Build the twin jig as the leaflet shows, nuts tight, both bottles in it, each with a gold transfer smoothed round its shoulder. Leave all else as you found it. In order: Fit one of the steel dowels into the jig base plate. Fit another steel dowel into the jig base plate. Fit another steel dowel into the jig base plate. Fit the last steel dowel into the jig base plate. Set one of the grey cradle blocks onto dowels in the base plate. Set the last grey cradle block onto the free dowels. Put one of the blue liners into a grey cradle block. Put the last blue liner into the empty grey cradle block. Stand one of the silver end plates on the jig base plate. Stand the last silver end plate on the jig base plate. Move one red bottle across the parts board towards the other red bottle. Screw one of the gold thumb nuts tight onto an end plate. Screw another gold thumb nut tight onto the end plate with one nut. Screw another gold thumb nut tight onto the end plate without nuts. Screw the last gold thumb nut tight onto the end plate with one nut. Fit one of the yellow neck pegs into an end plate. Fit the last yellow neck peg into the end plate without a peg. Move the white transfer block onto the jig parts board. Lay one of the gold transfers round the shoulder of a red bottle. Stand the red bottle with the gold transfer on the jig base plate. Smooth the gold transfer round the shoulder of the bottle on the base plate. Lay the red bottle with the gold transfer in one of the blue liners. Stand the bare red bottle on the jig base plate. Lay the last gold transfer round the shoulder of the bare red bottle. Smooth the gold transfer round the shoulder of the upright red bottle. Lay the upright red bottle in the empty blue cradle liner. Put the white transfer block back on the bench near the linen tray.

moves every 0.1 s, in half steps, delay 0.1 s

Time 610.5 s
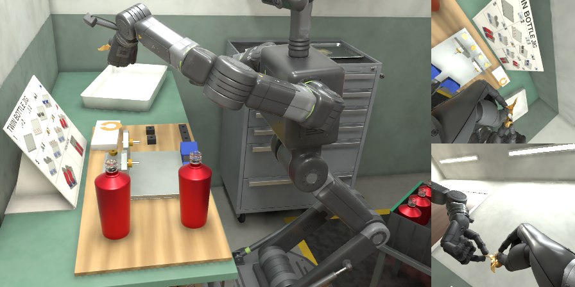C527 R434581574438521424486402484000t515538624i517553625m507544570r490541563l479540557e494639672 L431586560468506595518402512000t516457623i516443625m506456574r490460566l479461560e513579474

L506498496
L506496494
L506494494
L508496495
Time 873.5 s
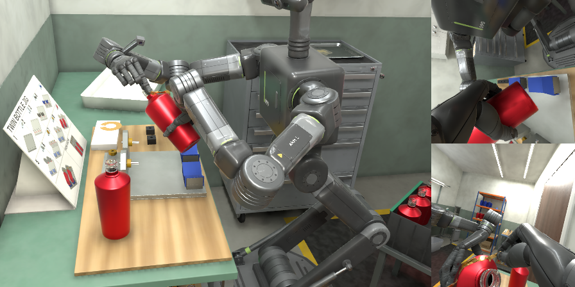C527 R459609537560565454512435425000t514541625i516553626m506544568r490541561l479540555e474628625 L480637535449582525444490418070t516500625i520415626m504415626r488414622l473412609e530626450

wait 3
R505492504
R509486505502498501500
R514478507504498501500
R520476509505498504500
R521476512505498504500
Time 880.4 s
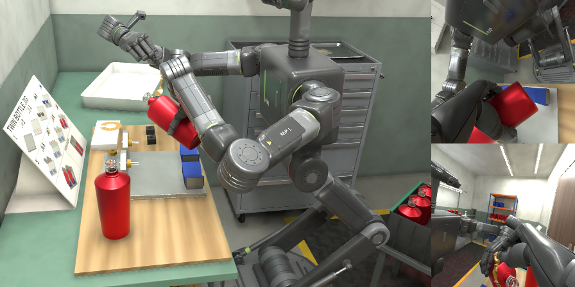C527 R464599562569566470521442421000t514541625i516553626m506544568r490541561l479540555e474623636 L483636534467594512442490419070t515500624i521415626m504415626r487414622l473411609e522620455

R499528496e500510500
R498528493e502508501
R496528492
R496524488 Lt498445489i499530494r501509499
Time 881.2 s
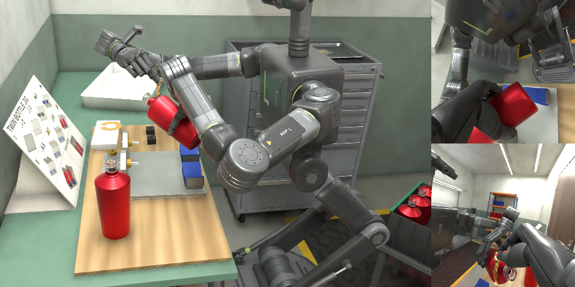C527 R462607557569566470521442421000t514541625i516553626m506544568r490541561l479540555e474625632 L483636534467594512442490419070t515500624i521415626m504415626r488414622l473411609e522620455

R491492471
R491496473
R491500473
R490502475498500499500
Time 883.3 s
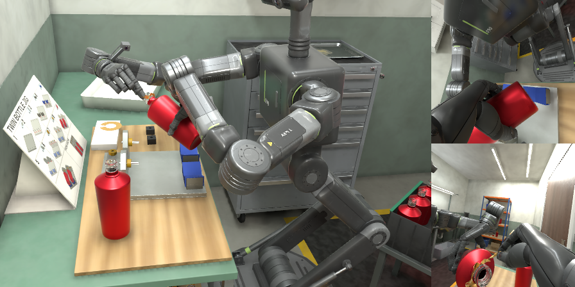C527 R453614540571559461512435425000t514541625i516553626m506544568r490541561l479540555e474627618 L483636534465593512443489418070t515500625i521415626m504415626r488414622l473411609e523620454

R502514501491508495500
R504514501491508495500e505526517 L502494501502498505500
R504512501492508493500e505524517
R504512501492506493500 L504494501502498505500
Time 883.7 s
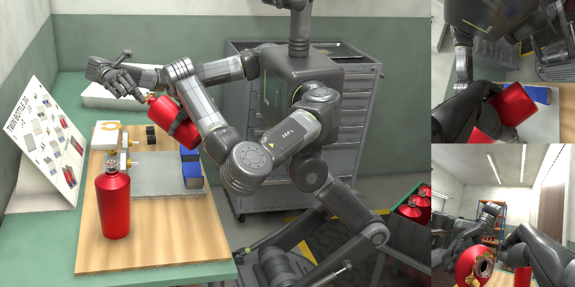C527 R453617539571553454506431428000t514541625i516553626m506544568r490541561l479540555e475632621 L483636534463592513445490417070t516500625i521415626m504415626r488414622l473411609e524621454

R505514504492506493500
R502512507491506495500 L501496503502498505500
R502512507493508495500 L501496503502498505500
R501510509493506495500 L504496501502498505500
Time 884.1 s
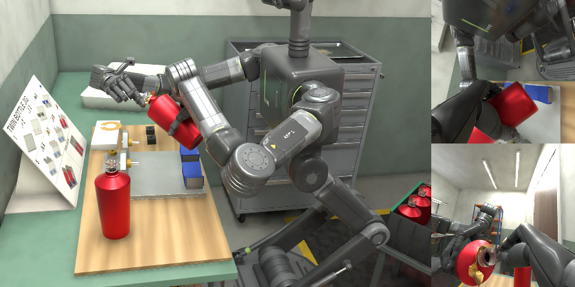C527 R453620540571547448499426432000t514541625i516553626m506544568r490541561l479540555e477638624 L483636534460591514446489416070t516500625i521415626m504415626r488414622l473411609e525621453

R503510510493506495500 L504494501503498503500
R503508510493506495500 L504494501504498506500
R504508512493508495500
R506506513493506495500 L504496501502498505500
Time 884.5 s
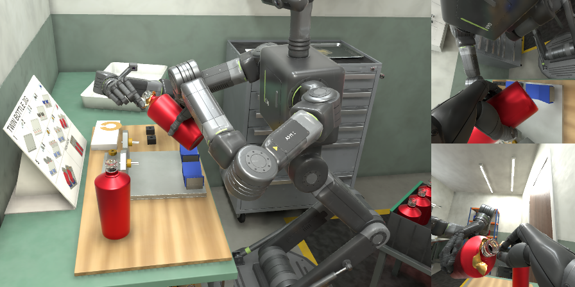C527 R453623541570542442493423436000t514541625i516553626m506544568r490541561l479540555e479644627 L483636534457589516448490415070t516500625i521415626m504415626r488414622l473411609e527622452

R506506513493506495500 L501496503502498505500
R507504511495506496500 L502494501502498505500
R505502508496504499500 L504494501
L504494501501500503500
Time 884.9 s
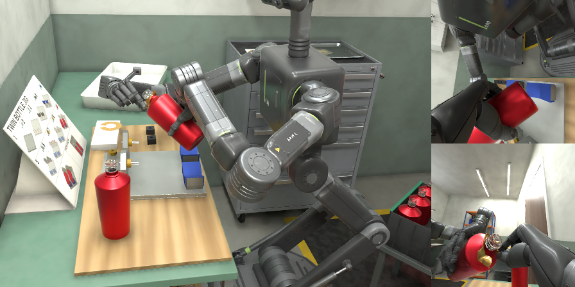C527 R454624543568537437488421440000t514541625i516553626m506544568r490541561l479540555e482648630 L483636534455588516449490415070t516500625i521415626m504415626r488414622l473411609e528623451

hold
hold
hold
R503496503501500503500 L501498503502500505500
R503492503502502505500 L501500504505500508500
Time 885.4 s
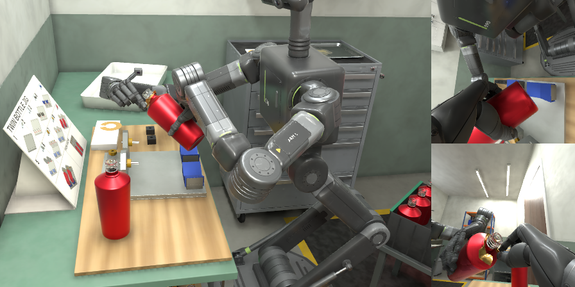C527 R454624543568538437488421440000t514541625i516553626m506544568r490541561l479540555e482648631 L483636535453587517449490415070t516500625i521415626m504415626r488414622l473412609e529623451

R501488503505502510500 L499502504509500512500
R502488501506502513500 L497504503511500517500
R504486501507502515500 L496506505510500519500e524514487
R504486501507504515500 L496506505510500519500
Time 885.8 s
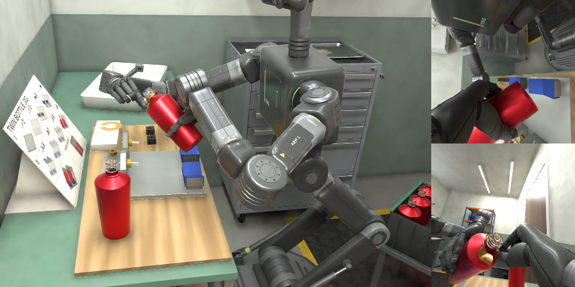C527 R454622543563546438494423437000t514541625i516553626m506544568r490541561l479540555e480645632 L481638535445580523450490414070t516500625i521415626m504415626r488414622l473412609e533627448

R504486501507502515500 L496506505513500517500
R506488500507502515500 L496508505513500517500
R506488500505502515500 L496508505510500519500
R506490500505502515500 L496506505510500519500
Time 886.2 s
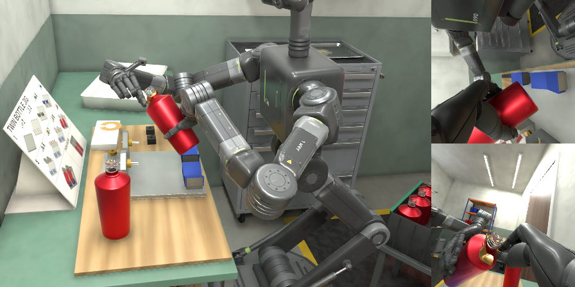C527 R454621543557556439501426433000t514541625i516553626m506544568r490541561l479540555e479641634 L479640536435570529451491413070t516500625i521415626m504415626r488414622l473412609e538631446

R506488500505502515500 L495506507511500517500
R507488498507502515500 L495506507511500517500
R507490498507502515500 L495506507512500519500
R509490499505502515500e494478511 L496506505512500519500
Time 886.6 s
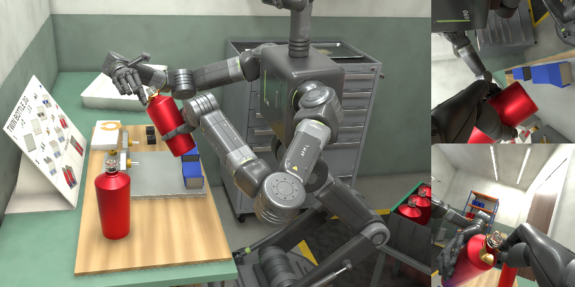C527 R455619543549564442508430429000t514541625i516553626m506544568r490541561l479540555e478638635 L477642538427559535453493412070t516500625i521415626m504415626r488414622l473412609e544636445

R509490499505502515500e494480511 L496508505511500517500
R510490497507502515500 L495508507511500517500
R510492497507502515500 L494508506510500519500
R510492497505500515500 L494506504510500519500
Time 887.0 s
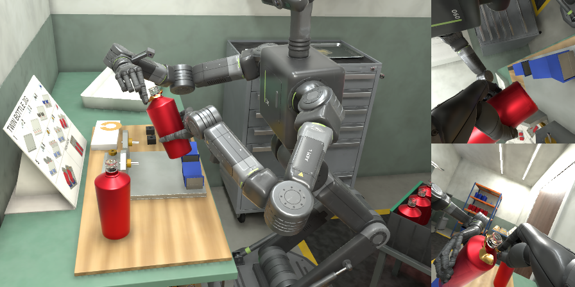C527 R456618542541572444515434426000t514541625i516553626m506544568r490541561l479540555e476634636 L475644539420546539453494412070t516500625i521415626m504415626r488414622l473412609e549640445

R511494498505500515500 L496506505511500517500
R512494496505500515500 L495508507511500517500
R512496496507502515500 L494508506510500519500
R512496496507502515500 L494506506510500519500
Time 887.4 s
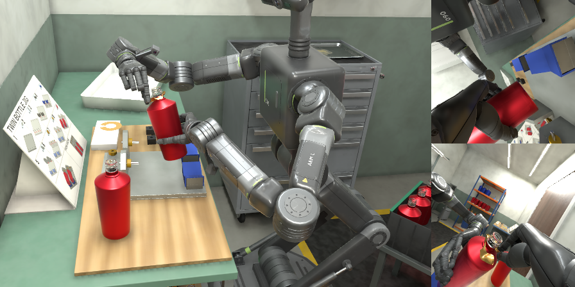C527 R458618541533579447521440423000t514541625i516553626m506544568r490541561l479540555e476631637 L473646540415533542454495411070t516500625i521415626m504415626r488414622l473412609e553645445

R512496496505500515500 L494506506511500517500
R512496496505500515500 L495506507511500517500
R512496496505500515500 L495506509511500517500
R512498496505500515500 L495506509511500517500
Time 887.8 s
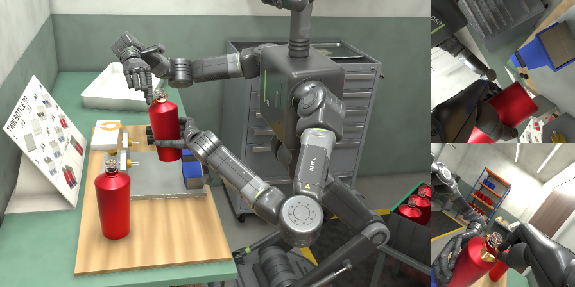C527 R460617540523584451527446421000t514541625i516553626m506544568r490541561l479540555e475629637 L471648541412519544455497411070t516500625i521415626m504415626r488414622l473412609e557651448

R512500496504500512500 L495506507510500514500e512526513
R510498497503500510500 L497504503507500511500
R506498500502500505500
Lt496445489l501502500
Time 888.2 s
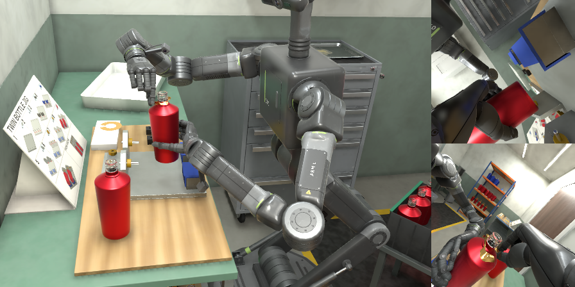C527 R461618539518587453531450419000t514541625i516553626m506544568r490541561l479540555e475627637 L470649542411509545455498411070t517500625i521415626m504415626r488414622l473412609e559656450

hold
hold
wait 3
R502498501500498500500 L502496501500504500500
R501498498500496500500 L502496501500508500500
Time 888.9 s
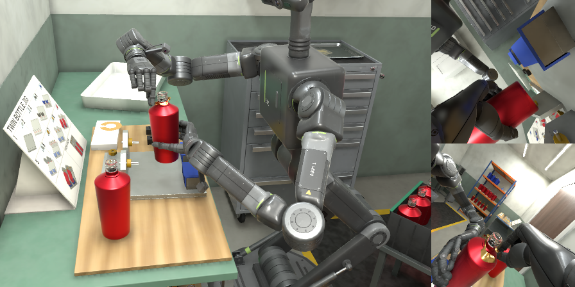C527 R461618539518587453531450419000t514541625i516553626m506544568r490541561l479540555e475627637 L470649542412510546454498411070t517500625i521416626m504415626r488414622l474412609e559656450

R501498496500492500500 L502496501500514500500
R501498496499490502500 L502496501500518500500
R501498496499488502500 L500494500500518500500
R502498494500488500500 L502494501499518502500
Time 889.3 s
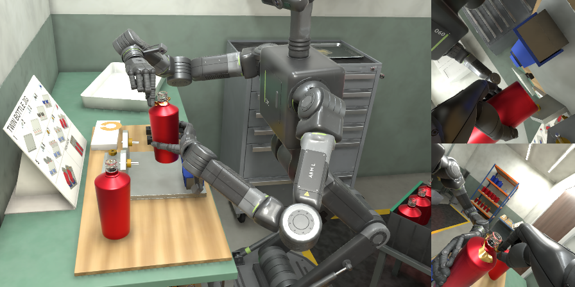C527 R461618538521587455537450422000t514541625i516553626m506544568r490541561l479540555e474627634 L470649542418510556444498417070t517500625i521416626m504415626r488414622l474412609e557659453

R502500494500488500500 L503494499499518502500
R502500494500488500500 L503498499498520499500
R502498494500490500500 L500496500498520499500
R502498494500490500500 L500496500500518500500t495445489l499502501
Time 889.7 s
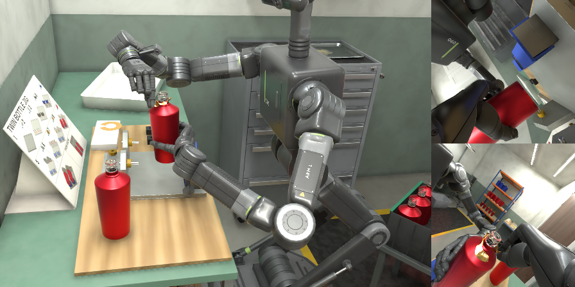C527 R461618536525587457543450425000t514541625i516553626m506544568r490541561l479540555e473626629 L471649542426510567432498426070t517500625i521416626m504415626r488414622l474412609e553660455

R503498497500492500500 L502496501500514500500
R503498499500494500500 L502494501500510500500
hold
R504498501
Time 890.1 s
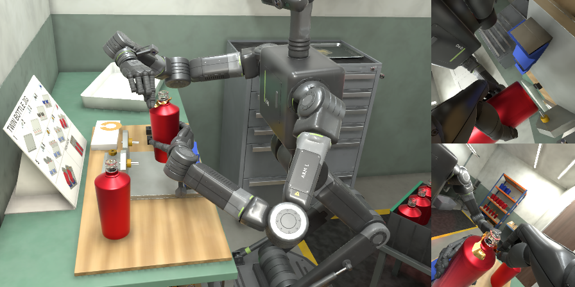C527 R461619535527587458547450427000t514541625i516553626m506544568r490541561l479540555e473625626 L471649542432509573427498432070t516500625i521416626m504415626r488414622l474412609e551660456

hold
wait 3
R501498503
R501498504
hold
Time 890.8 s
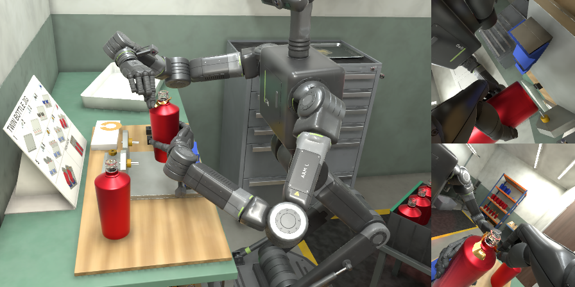C527 R461619535527587458547450427000t514541625i516553626m506544568r490541561l479540555e473625626 L471649542432509573427498432070t516500625i521416626m504415626r488414622l474412609e551660456

hold
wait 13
R504496501500498500500 L503496503500502500500
R506496500 L504494506500506500500
R507496498500496500500 L507492509498508499500
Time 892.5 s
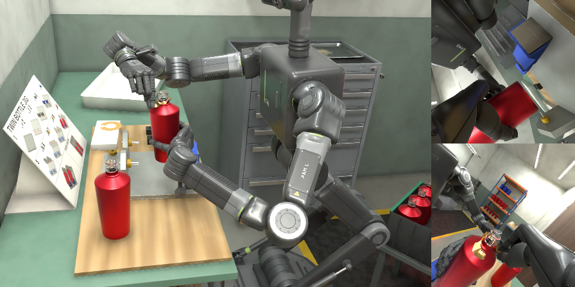C527 R461618535527587458547450427000t514541625i516553626m506544568r490541561l479540555e473625626 L471649542433509574426498433070t516500625i521416626m504415626r488414622l474412609e550660457

R509496499500496500500 L509492510498508499500
R509494499499494502500 L507492509500508500500
R511494498 L507490509499510502500e487494502
R511494498500496500500 L507490509499510502500e485492501
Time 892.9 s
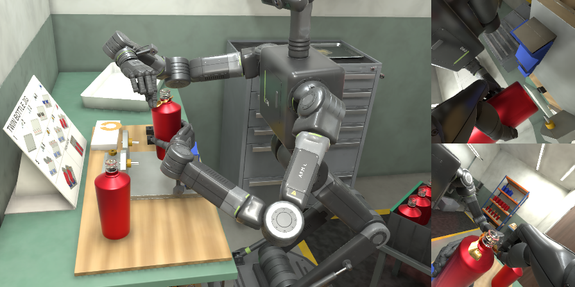C527 R463618534528587459550450429000t514541625i516553626m506544568r490541561l479540555e473625624 L473648544438509578422498438070t516500625i521416626m504415626r488414622l474412609e548659457

R511496498500496500500 L508492507500510500500
R511496498500496500500 L507492509500508500500
R513494498500496500500 L507490509500508500500
R513494498 L507492509500508500500
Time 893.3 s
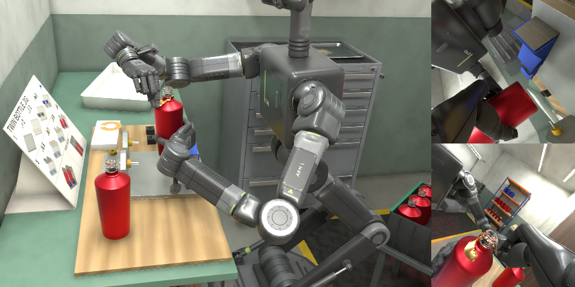C527 R465617534530587460552450430000t514541625i516553626m506544568r490541561l479540555e473624623 L474647545443509582418498443070t516500625i521416626m504415626r488414622l474412609e545659458

R513496500498498499500 L505492508500508500500
R513498500498498499500e499496502 L505492508497508501500
R513498498500498500500e499496502 L505492508497508501500
R513496498 L505492508500508500500
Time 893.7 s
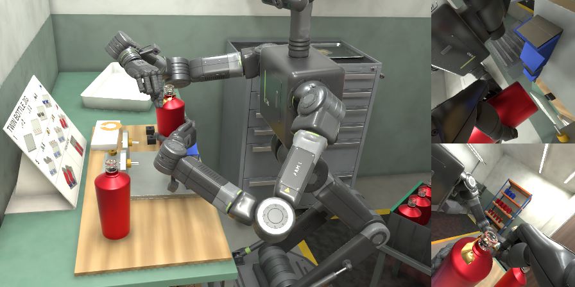C527 R467617533530587460553450432000t514541625i516553626m506544568r490541561l479540555e473624624 L475646547448509585415498448070t516500625i521416626m504415626r488414622l474412609e543658459

R515496499500498500500 L505494508500508500500
R515494499 L505492508500508500500
R515496501500498500500 L505492508498506499500
R513498500 L506494506497504501500
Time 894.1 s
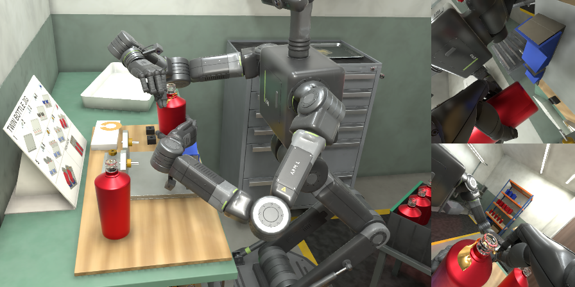C527 R470617532531587461554450432000t514541625i516553626m506544568r490541561l479540555e473624623 L476645548453510588412498453070t516500625i521416626m504415626r488414622l474412609e541659461

R510498502 L504494506499504502500
hold
hold
hold
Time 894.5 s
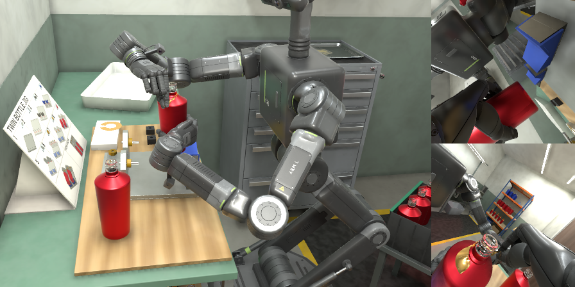C527 R471617532531587461554450432000t514541625i516553626m506544568r490541561l479540555e473625624 L476645549455509589411498455070t516500625i521416626m504415626r488414622l473412609e540659461

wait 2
Lm501516497l498502501
hold
R499498502 L503498499500498500500
R495500502 L501498498500494500500
R491500501 L499498497500492500500
R491502501 L499498496498492499500
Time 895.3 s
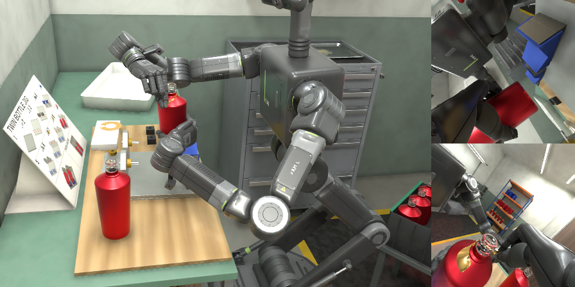C527 R470617532531587461554450432000t514541625i516553626m506544568r490541561l479540555e473625623 L476645548451509587413498451070t516500625i521416626m505415626r488414622l473411609e541659460

R490502503499502502500 L499500496498492499500
R490502503 L498500495499490502500
R490502505500502500500 L497500497499490502500
R490502503500502500500 L498498495500490500500
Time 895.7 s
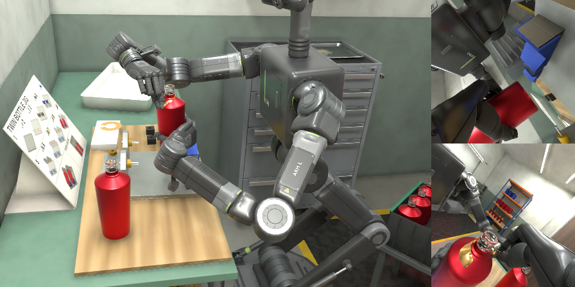C527 R467618532530587460553450432000t514541625i516553626m506544568r490541561l479540555e473625623 L475646547446510583416498446070t516500625i521416626m505415626r488414622l473411609e544659459

R490502503500502500500 L499498496500490500500
R492502504500502500500 L499498496500490500500
R492500505500504500500 L499498497500490500500l500502500
R493500508500506500500 L499498497499490502500
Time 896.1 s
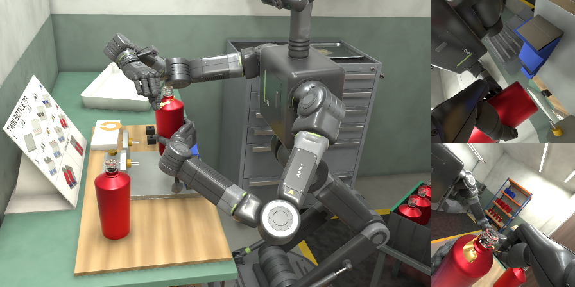C527 R465619533530587460552450431000t514541625i516553626m506544568r490541561l479540555e473625623 L474647545440509579420498439070t516500625i521416626m505415626r488414622l473411609e547660458

R495498509 L498498499499488502500e514496490
R497498509500504500500 L500498500500486500500
R497496508499506502500 L500498500500486500500
R497498508499506502500 L500498500500488500500
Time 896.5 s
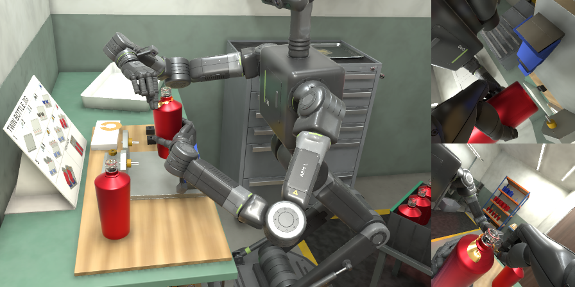C527 R463619534528587459549450429000t514541625i516553626m506544568r490541561l479540555e473625625 L473647544432509573427498432070t516500624i521416626m505415626r488414622l473412609e550659456

R497496508500506500500 L500498500500488500500
R497498509500506500500 L501498498498486499500
R497496509500506500500 L499498497498486499500
R499496508498508499500 L498498499500486500500
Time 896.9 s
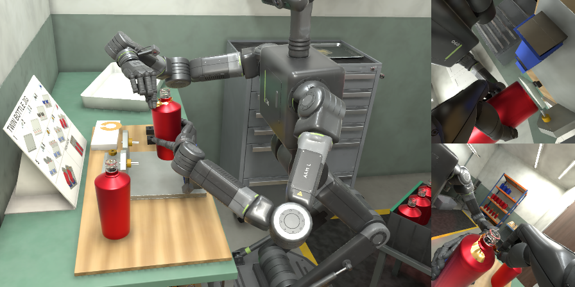C527 R462619535526587458546450426000t514541625i516553626m506544568r490541561l479540555e473625627 L472648544425510566434498425070t516500624i521416626m505415626r488414622l473412609e553659455

R499496508498510499500 L500500500500484500500
R501498509500510500500 L502498501499484502500
R501496509500512500500 L500498500499484502500e513490488
R501498509500512500500 L499498502500482500500
